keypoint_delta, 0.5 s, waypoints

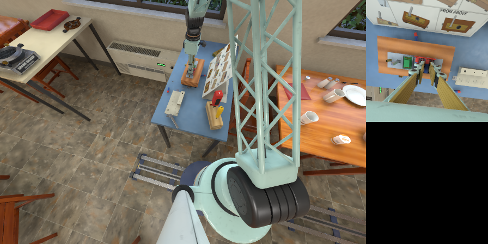R 64 691 789, 1 100 0, -27 0 -96, 19. Base. Camera 792, 0 90 43, 100 0 0

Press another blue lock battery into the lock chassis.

R502488500497500500497500500
